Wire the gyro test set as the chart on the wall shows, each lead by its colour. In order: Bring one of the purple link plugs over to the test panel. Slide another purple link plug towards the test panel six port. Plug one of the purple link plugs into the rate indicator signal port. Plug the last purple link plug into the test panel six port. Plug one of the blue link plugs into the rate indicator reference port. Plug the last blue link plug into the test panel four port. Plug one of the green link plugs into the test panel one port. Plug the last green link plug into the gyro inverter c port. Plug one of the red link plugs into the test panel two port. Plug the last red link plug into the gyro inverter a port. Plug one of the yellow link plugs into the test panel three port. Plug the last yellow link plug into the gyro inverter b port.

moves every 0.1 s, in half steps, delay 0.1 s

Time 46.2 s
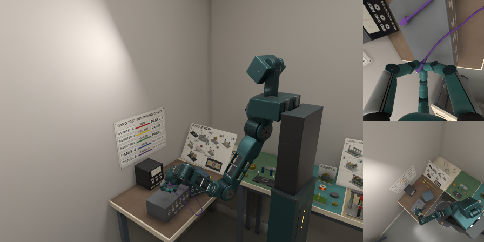C518 R474679504452584525498527404007t500483652i507504649m492504649e551674492

R475522512474512511500
R478522511477512508500
R481520510481510506500
R484518509485508503500
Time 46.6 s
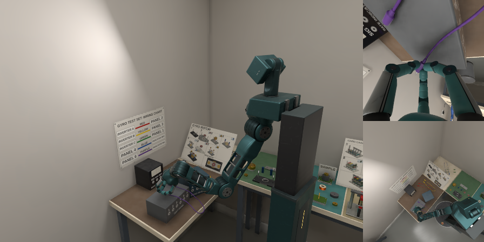C518 R469684506448584514487508401007t500483652i507504649m492504649e549673496

R485516506489508503500
R488514505493506501500
R490512501
R493508501
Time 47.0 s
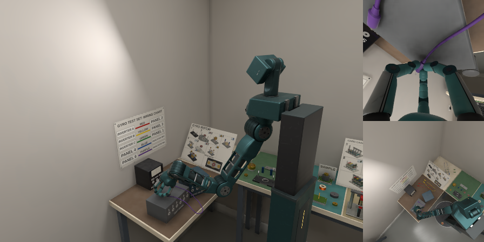C518 R466687507448585510482500402006t500482652i507504649m493504649e548673497

R497504501499500502500
hold
hold
Rt500516492i488493492
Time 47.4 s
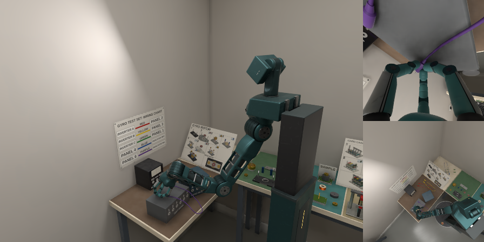C518 R466688507447584509482500402006t500482652i507504649m493504649e548673497

Rt500512494i493496495m506496496
Rt500504498i502501501m497502501
R500502500t500498500i510506503m490506503
Rt500497500i512507504m489507504
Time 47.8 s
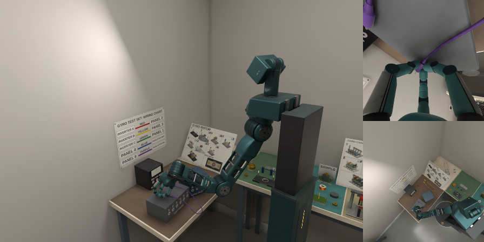C518 R466688507447584509482500402011t500481652i509505650m490506650e548673497

Rt500497500i512507503m489506503
Ri506504501m495503501
Ri506503502m499501500
Rt500498500i508504502m499501500
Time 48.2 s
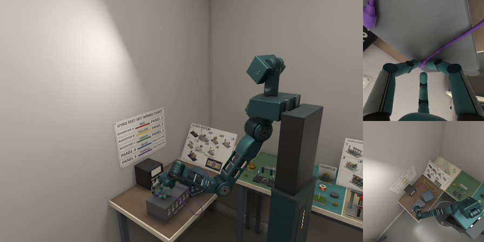C518 R466688507447584509482500402025t500479652i516509651m480511652e548673497

Rt500496500i510506502m498501500
Ri511506503
Ri511507503m498501500
R500502500i511506503
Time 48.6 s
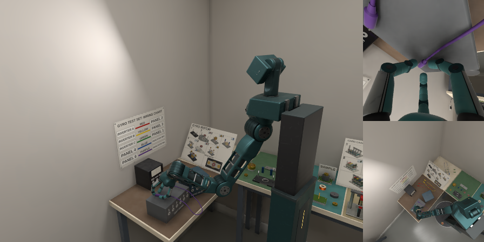C518 R466687507447584509482500402031t500475652i519511651m479512652e548673497

R500492500i511507504
R501480498i511506504
R500460500i509505503
R500446500i501500500
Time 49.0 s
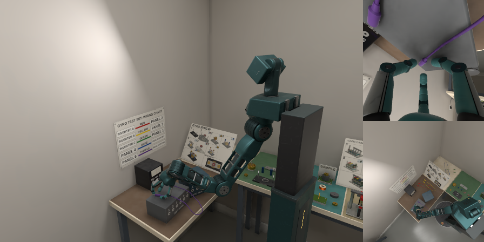C518 R466684507447584509482500402039t500475652i528516654m478513652e546671497

R500458500i494497498
Ri493496498
Ri494497499
hold
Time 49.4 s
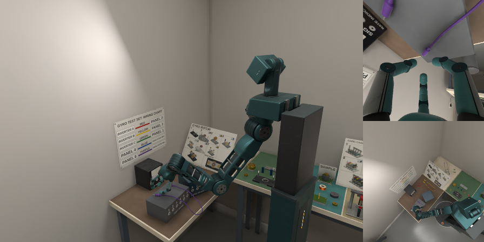C518 R466678507447584509482500402035t500475652i524514653m478513652e544669496

R501500503503498499500t500502500i498499500m502499500
R514496512511490497500t500501500i498499499
R530494521523480496500t500506498i492495497m507496497
R537492525531472497500t500503500i497498500m502499500
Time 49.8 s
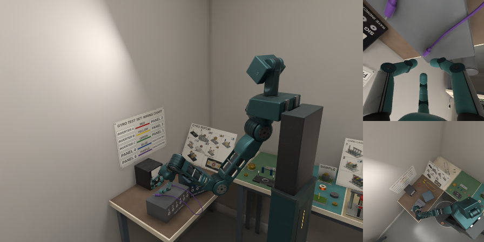C518 R467677508448585511487505401032t500476652i521512652m479512652e547672497

R537494525537466495500t500505499i494496498m506496498
R533494523541464493500t500499501i501501501m499501501
R530496521542464494500t500502499i496498499m503498499
R528496520541464495500t500499501i502501501m498501501
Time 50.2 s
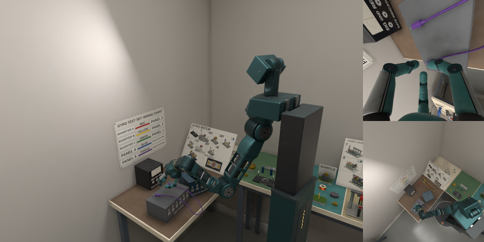C518 R475676514448582521513532406022t500480652i517510651m483510651e557678498

R528496520541464495500t500499501m498501501
R528496520540462494500
R530498521540462494500
R530500524541464495500
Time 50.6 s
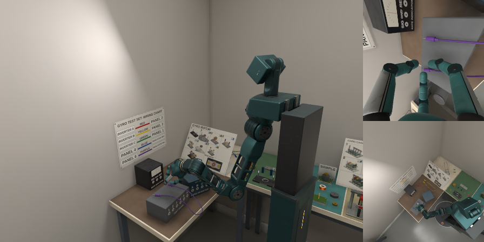C518 R481675518444577530538556427025t500479653i518510652m482510652e571683502

R532502525541464495500
R535510531538466493500
R535520535532470495500
R519530528520482497500
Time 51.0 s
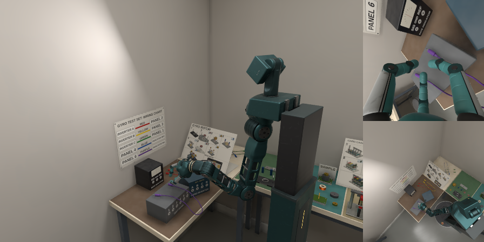C518 R488677525438569537558572461025t500479653i518510652m482511652e588687507

R502534517
R494524506
R497512501
hold
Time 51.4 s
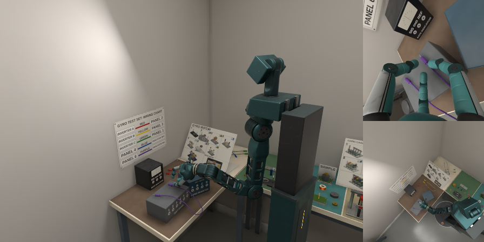C518 R489681528437568537559573465025t500479653i518510652m482511652e592687508

hold
hold
hold
hold
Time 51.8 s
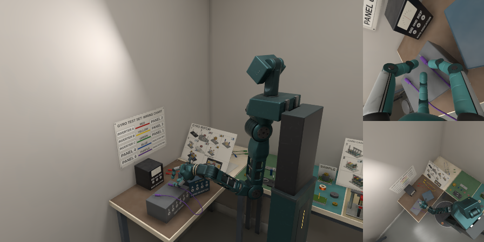C518 R489681528437568537559573465025t500479653i518510652m482511652e592687508

R488504505
R477510513
R472512514
R473512512
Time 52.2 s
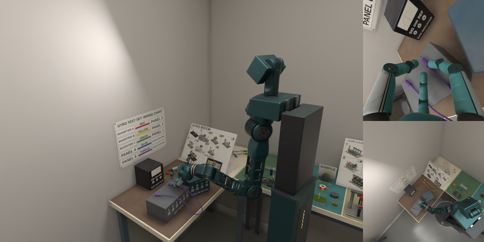C518 R485683529437568537559573465025t500479653i518510652m482511652e590687508

R478514511
R486516508
R495514504
R499510502t500501499
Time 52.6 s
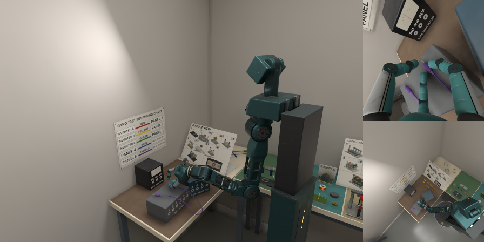C518 R481686531437568537559573465025t500479653i518510652m482511652e588687508

R500508500t500501500m501500501
R500508500t500502500i499499500m501499500
R500508500t500504499i495497498m506497498
R500510500t500502500i499499501m502499500
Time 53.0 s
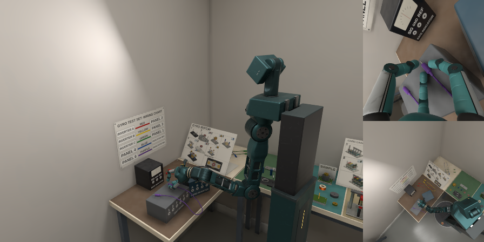C518 R481688531437568537559573465022t500481652i517510652m483510652e589687508

R500508500t500505500i497498501m504498500
R500506500i498499501m502499501
R500508500500500500500i497498501m503498501
Rt500508496i490494494m511494494
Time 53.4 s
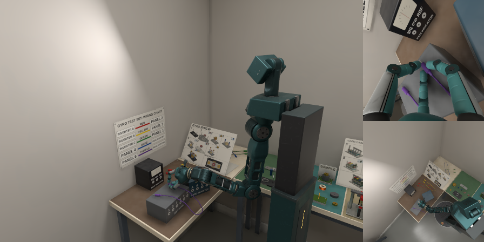C518 R482688531437568538558574465013t500486652i513508652m487507652e589687508

Rt500517490i478487485m522487485
R499504502t500519488i474485480m526485480
R499496502t500511493i478487483m523487483
R500486500t500502499i480489486m520489486
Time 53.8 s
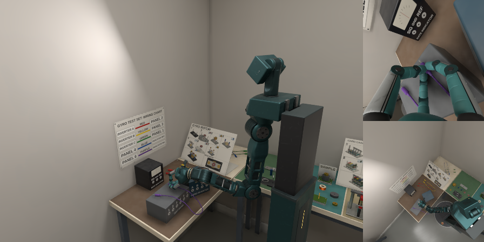C518 R482688531437568537559573465001t500499644i511506651m489506651e589687508

R500478500m521488485
R500472500t500503498i476486482m525486481
R500468500t500512491i466481469m534481468
R500464500t500513491i465481468m535480467
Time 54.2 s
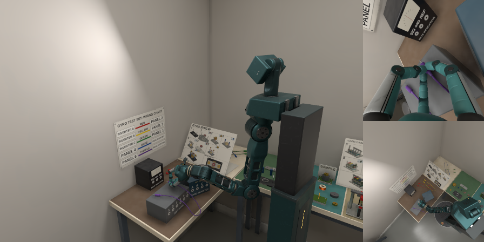C518 R482683531437568537558573465000t500500644i510506650m490506650e587687508

R500478500t500513490i466481469m534481468
R500492500m534481468
Ri466481468m534481468
Ri466481468m534481468
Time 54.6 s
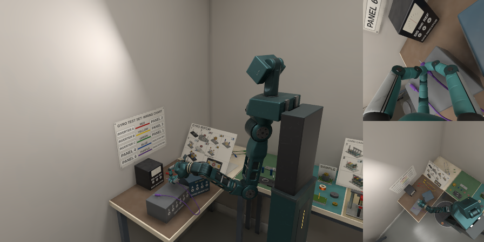C518 R482680531437568537559573465000t500501643i510506650m490506650e585687507

Ri466481468m534481468
R506494497
R516484491501500498500i466481468m534482468
R532474483502502496500m534482469
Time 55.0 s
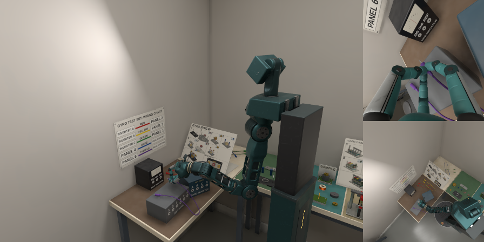C518 R483678530437568538559573465000t500501643i510506650m490506650e586687507

R545468477502502496500i466481469m534482469
R558468470505502496500i466481468m534482468
R570474463507502492500i466482468m534482468
R580490457508504490500i466482468m534482468
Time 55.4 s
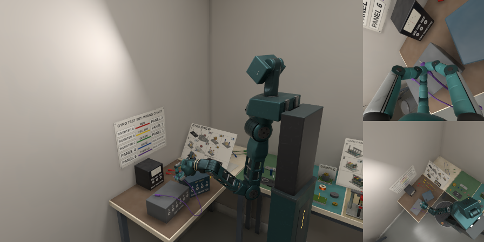C518 R495672524440569541561572467000t500501643i510506650m490506650e590687507

R581510456508504490500i466482468m534482468
R575534459508504489500i466482468m534482468
R563560468508506489500i466482468m534482468
R547578476508506489500i466482468m534482468
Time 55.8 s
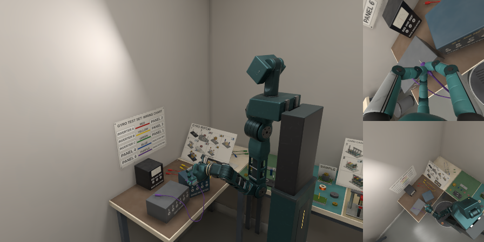C518 R511679516446570547565570469000t500501643i510506650m490506650e601687512

R535586483506504489500i466482468m534482468
R522582489504502493500i466482468m534482468
R509574496503502495500i466482468m534482468
R496556503i466482468m534482468
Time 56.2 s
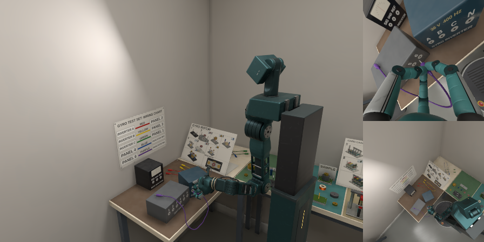C518 R516697514452571551568568470000t500501643i510506650m490506650e607686517

R484536512i465482468m534482468
R481518514i465482468m534483468
Ri465482468m534483468
Ri465482468m534483469
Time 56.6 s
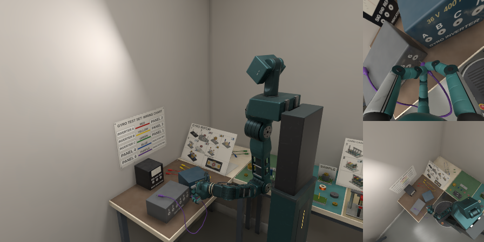C518 R513701516452571551568567470000t500501643i510506650m490506650e607686516

Ri465482468m534483469
Ri465482468m534483469
Ri465482468m534483469
Ri465482468m534483469
Ri465482468m534483469
Ri465482468m534483469
R497502501i465483468m534483469
R489502503501496498500i465483468m534483469
R486502504i465483468m534483469
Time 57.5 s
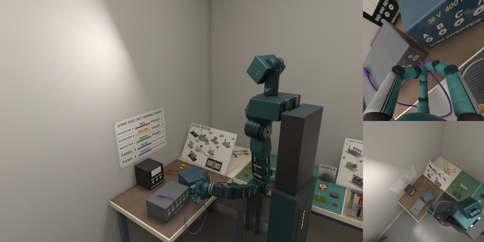C518 R512701516452571551569567471000t500501643i510506650m490506650e607686516

R492500502i465483468m534483469
Ri465483468m534483469
Ri465483468m534483469
Ri465483468m535484469
Ri465483468m535484469
Ri465483468m535484469
Ri465483468m535484469
Ri465483468m535484469
R497500501498500499500i465483468m535484469
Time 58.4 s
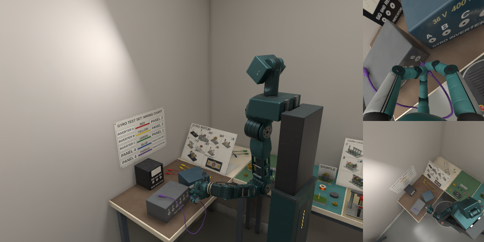C518 R511701516452572550569567472000t500501643i510506650m490506650e607686516

R495502502i465483468m535484469
R494502503497498496500i465483468m535484469
R494502503i465483468m535484469
R494500503i465483468m535484469
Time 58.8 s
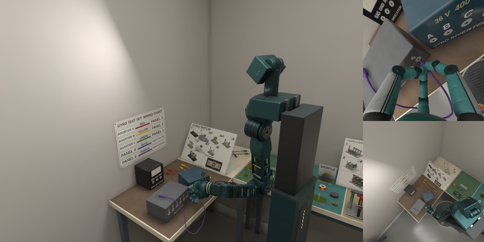C518 R510701517452573549570565471000t500501643i510506650m490506650e606686515

R495500504i465483468m535484469
R495498504i465483468m535484469
R492500507i465483468m535484469
R489500508i465483468m535484469
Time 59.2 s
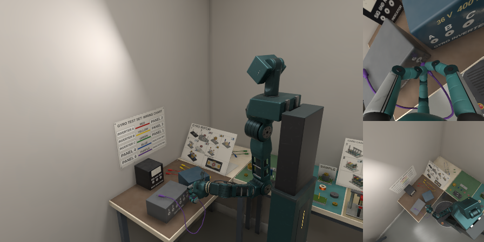C518 R510701517453573549571565471000t500501643i510506650m490506650e606686514

Ri465483468m535484469
Ri464483468m535484469
Ri464483468m535484469
Ri464483468m535484469
R493502505i464483468m535484469
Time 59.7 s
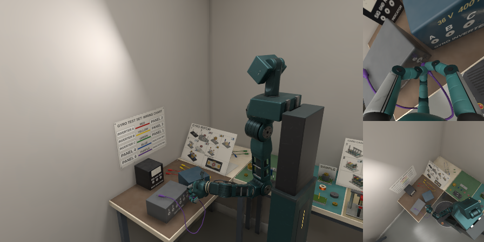C518 R510701517453574549571565471000t500501643i510506650m490506650e606686514

R496502503i464483468m535484469
R503502499i464483468m535484469
R506502497i464483468m535484469
R510500494i464483468m535484469
Ri464483468m535484469
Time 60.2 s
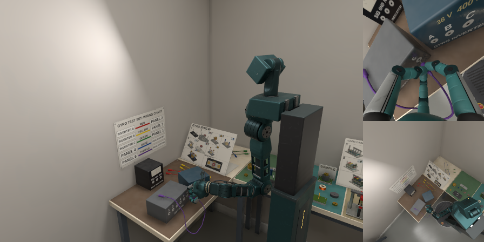C518 R510701517453573549570565471000t500501643i510506650m490506650e606686515

R504500497i464483467m535484469
Ri464483467m535484469
Ri464483467m536484469
Ri464483467m536484468
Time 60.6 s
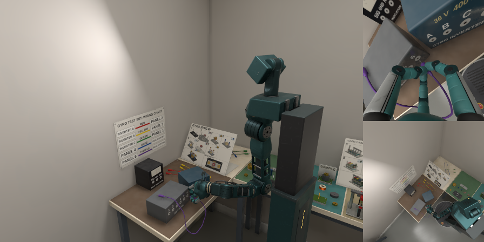C518 R511701516452573549570565471000t500501643i510506650m490506650e607686515

Ri464483467m536484468
Ri464483467m536484468
Ri464484467m536484468
Ri464484467m536484468
R499500502501502503500t500511491i464484467m536484468
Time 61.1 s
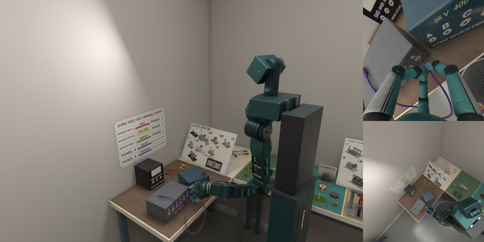C518 R511701516452573549570565471000t500501643i510506650m490506650e607686515

R499498502503502506500i464484467m536485468
R498496504505500507500i464484467m536485468
R495498504504500505500i464484467m536485468
R494500506i464484467m536485469
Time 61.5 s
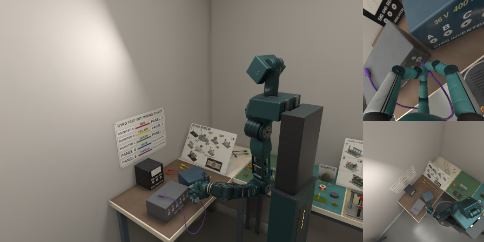C518 R511701517450570551567569473000t500501643i510506650m490506650e607686515

R494500503i464484467m536485469
R494500503i464484467m536485469
R494500503i464484467m536485469
R494500506i464484467m536485469
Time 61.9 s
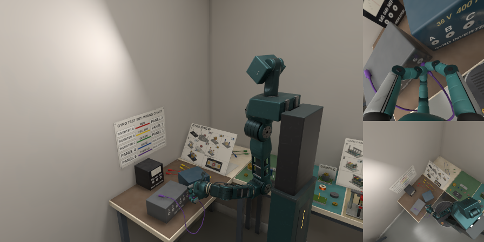C518 R509701518450570551567569473000t500501643i510506650m490506650e607686515

R495500504t500511492i463484467m536485469
Ri463484467m536485469
Ri463484467m536485469
Ri463484466m536485468
R495500504i463484466m536485468
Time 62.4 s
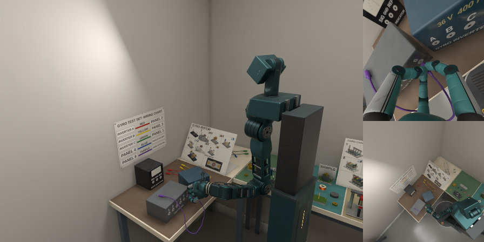C518 R509701518450570551567569473000t500501643i510506650m490506650e606686515

R489500508i463484466m536485468
R485498510i463484466m536485468
R484498509i463484466m536485468
R483498511i463484466m536485468
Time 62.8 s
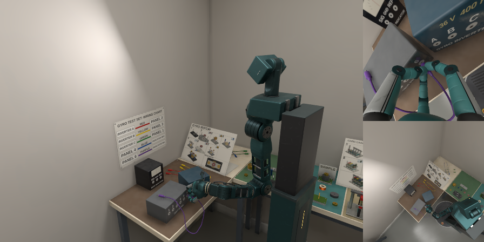C518 R508701519450570551568568472000t500501643i510506650m490506650e606686514

R484498509t500510493i463484467m536485468
R484498507t500511491i463483465m536484467
Rt500510492i463484466m536485468
Ri463484466m536485468
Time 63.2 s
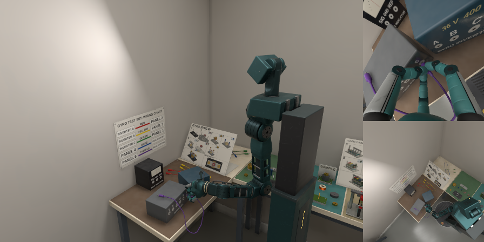C518 R507701520451570551568568472000t500502643i510506650m490506650e605686513

Ri463484466m536485468
Rt500511491i463483465m536484467
R491498500i463483465m536484467
R496498498i463483465m536484467
